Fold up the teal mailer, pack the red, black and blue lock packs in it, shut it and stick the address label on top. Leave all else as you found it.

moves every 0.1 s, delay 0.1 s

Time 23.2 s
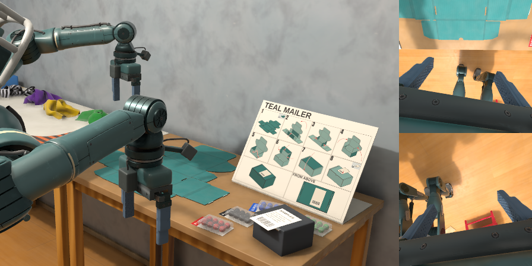C518 R483616459500600500561500421110e439573398 L449601626500600499561500421110e375559621

hold
B503502502
B512506506
B523512512
B535518519
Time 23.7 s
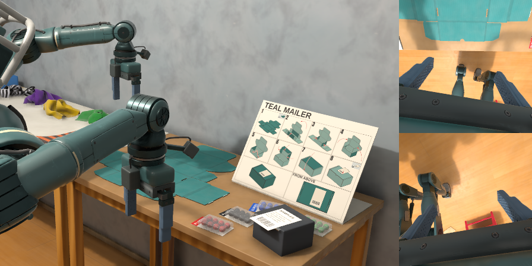C518 R485616463501600500562500421110e441573401 L449601629500600500562500421110e375559623

B544523524
B552527528
B556530531
B557531532
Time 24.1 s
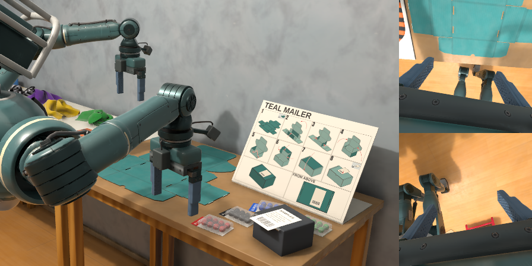C518 R498616496500600500568500427110e461573431 L448601659500600500568500427110e375559647

B557531531
B555529530
B550526527
B541522523
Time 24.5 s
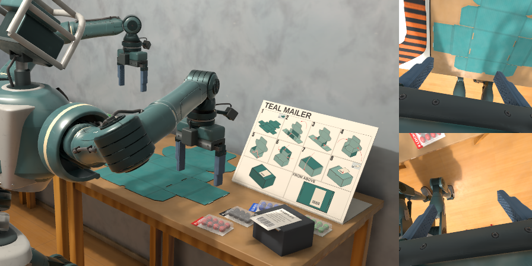C518 R509616531500600500574499433110e477573463 L445601689500600499574500433110e374559671

B532517518
B520511512
B509505505
hold
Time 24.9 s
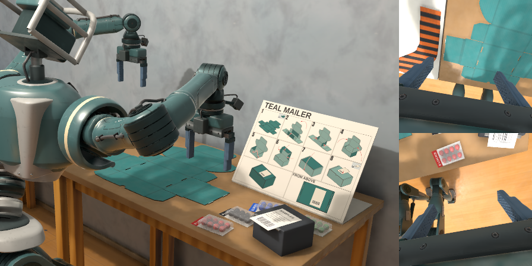C518 R513616546500600499577499436110e483573477 L443601702500600499577500436110e372559680

hold
hold
hold
hold
hold
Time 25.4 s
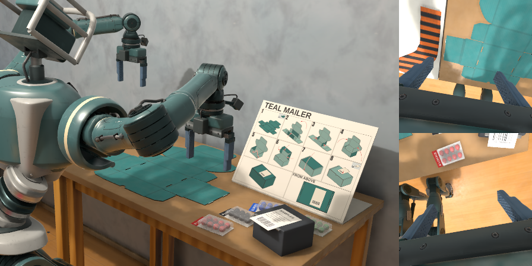C518 R513616545500600500577500436110e483573477 L443601701500600499577500436110e372559680

R500498500 L500498500
R500492500e500492500 L500492500e500492500
R500483500e500483500 L500483500e500483500
R500477500e500478500 L500476500e500477500
R500475500e501477500 L500475500e501477499
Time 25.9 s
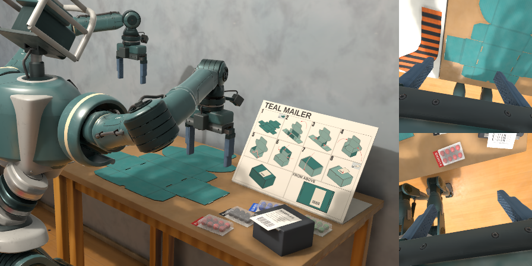C518 R513611545500600500577500436110e483568477 L443596701500600499577500436110e372553680

R500476500e501478500 L500476500e500478500
R500482500e499478500 L500482500e499479501
R500491500e499486499 L500491500e499487501
hold
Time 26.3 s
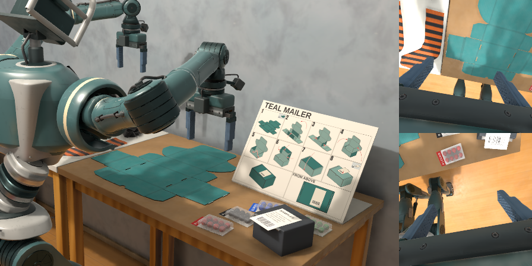C518 R513602545500600500577500436110e483559477 L443587701500600499577500436110e372545680

hold
hold
hold
hold
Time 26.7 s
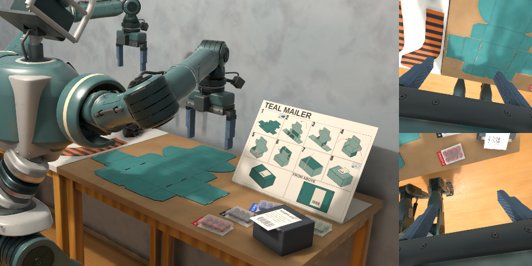C518 R513602545500600500577500436110e483559477 L443587701500600499577500436110e372545680

R501500501
R502501502501500501500
R505503505503501501500e506507501
R509506509504502502500e512512503
R512509513505502503500e517516505
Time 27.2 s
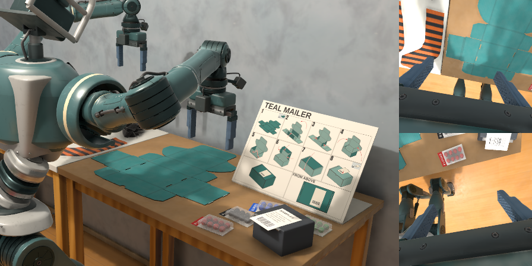C518 R514603546499600502576501436110e484561477 L443587701500600499577500436110e372545680

R514511516506502504500e519518507
R516513521507502505500e523522510
R517516525507503505500e526524514
R518520530506503506500e529527518
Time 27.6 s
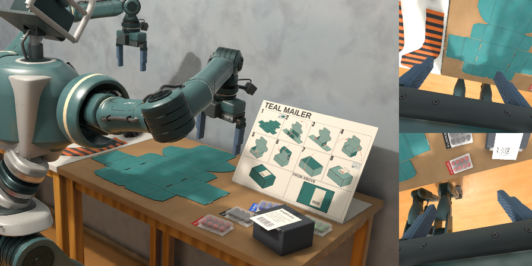C518 R520608555493599511574513434110e496571482 L443587701500600499577500436110e372545680

R518522534506502506500e530526523
R517524540505502507500e531527528
R515525544504502506500
R513527548502501506500e530525539 Le500500500
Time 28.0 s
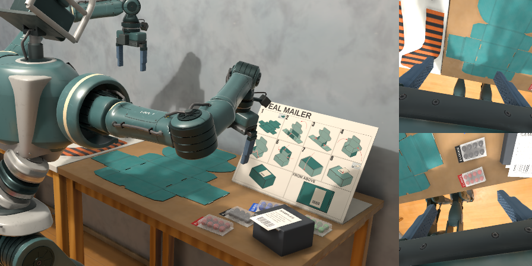C518 R527618570483597519569525432110e508582494 L443587701500600499577500436110e372545680

R509528551501501505500e528522543
R506526555499500503500e526518548
R502527555498499502500e523516553
R499524555497498500500e518512552
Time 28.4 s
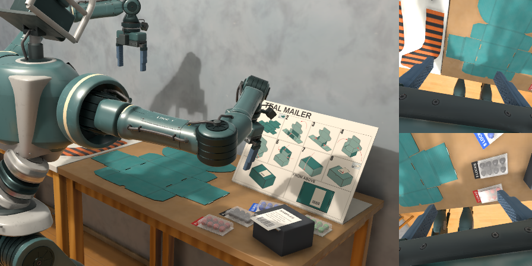C518 R530629592477595519567530432110e519591515 L443587701500600500577500436110e372545680

R496523554496498499500e514508553
R493521553495498497500e510503553
R492519551495498495500e507500555
R492515546495498494500e503497550
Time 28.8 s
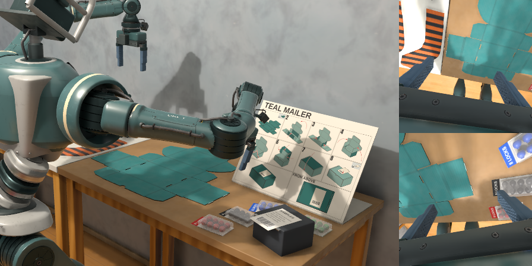C518 R527639615478597512570524432110e523592538 L443587701500600499577500436110e372545680

R492512542495498493500e500495548
R493509537496498492500e497495541
R493507534496497492500e495493539
R494505529497498492500e494493533
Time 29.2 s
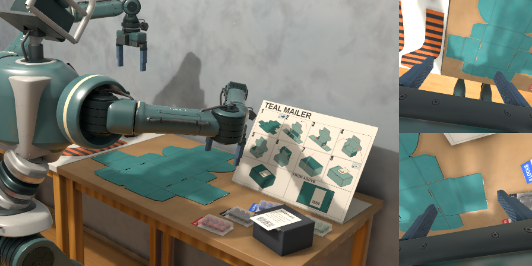C518 R524644632488599504574511434110e522590556 L443587701500600499577500436110e372545680

R495503524498498493500e494494527
R496502518498499494500e494495521
R497501513499499495500e496495516 Le500501500
R498501509499499497500
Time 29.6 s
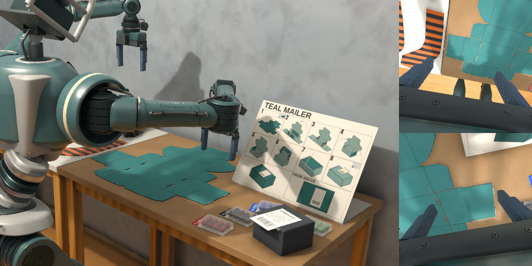C518 R522645641498600500576502435110e520588566 L443587701500600499577500436110e372544681

hold
hold
R500500500
hold
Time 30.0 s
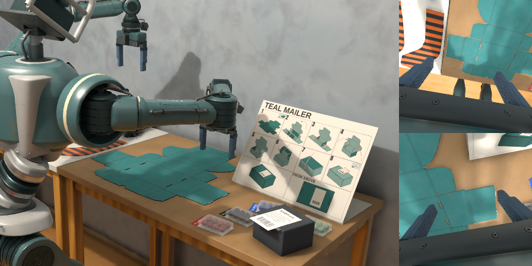C518 R521645643500600500577500436110e519587567 L443587701500600499577500436110e372545680

hold
R500503501500500500486 L502517502500500500486
R500507503500500500473 L504535503500500500473
R500509504 L505544504
R499508504500500500470 L505543504500500500469e502515507
